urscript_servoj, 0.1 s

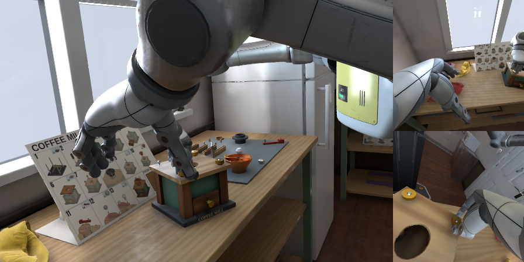R joints 79 47 -92 81 -46 62 90, 565 -65 154, 0 0 -100, -52 86 0, 10, tips 15 31 134, 17 67 135, 7 47 77, -11 44 69. L joints 22 80 0 105 110 -67 12, 582 419 342, -9 -50 -86, -94 33 -10, 104, tips 9 10 133, 25 -112 135, 6 -113 135, -11 -113 131. Torso joints 752. Base. Camera 514 845 473, 0 -97 -23, -100 2 -8
servoj([1.3836, 0.8176, -1.6025, 1.4168, -0.8103, 1.0741, 1.5761]) # right
rq_move(230) # right
set_thumb([0.015, 0.031, 0.134]) # right
set_index([0.017, 0.067, 0.135]) # right
set_middle([0.007, 0.047, 0.077]) # right
set_ring([-0.011, 0.044, 0.069]) # right
servoj([0.3905, 1.3912, 0.0025, 1.8325, 1.9247, -1.1700, 0.2155]) # left
rq_move(0) # left
set_thumb([0.009, 0.010, 0.133]) # left
set_index([0.025, -0.112, 0.135]) # left
set_middle([0.006, -0.113, 0.135]) # left
set_ring([-0.011, -0.113, 0.131]) # left
set_torso([0.752])
set_base([0.000, 0.000, 0.0000])

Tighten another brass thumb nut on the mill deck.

servoj([1.3851, 0.8519, -1.6129, 1.4711, -0.8290, 0.9784, 1.6892]) # right
rq_move(255) # right
set_thumb([0.016, 0.046, 0.130]) # right
set_index([0.019, 0.054, 0.130]) # right
set_middle([0.007, 0.047, 0.074]) # right
set_ring([-0.011, 0.044, 0.066]) # right
servoj([0.3896, 1.3919, 0.0035, 1.8340, 1.9249, -1.1695, 0.2164]) # left
set_base([0.000, 0.000, 0.0001])
